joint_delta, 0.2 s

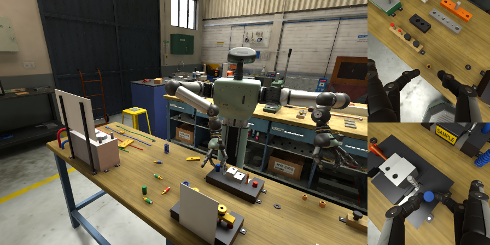R joints 102 22 -114 118 -52 -31 -121, 543 4 78, 52 26 -81, 49 -87 4, 16, tips 0 -17 144, 23 89 140, 0 16 146, -23 83 144. L joints 119 86 -108 120 -78 -21 -128, 524 489 190, 53 20 -82, 35 -94 0, 36, tips 0 27 145, 23 -102 129, 0 -26 146, -23 -102 129. Torso joints 715. Base. Camera 1442 155 655, -87 -35 -35, -38 93 2

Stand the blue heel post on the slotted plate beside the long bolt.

R499501499499501500499498t500499500i500500500m500500499r500500501 L490479509527505508511505t500503500i500500500m500497500r500500500 B500500500
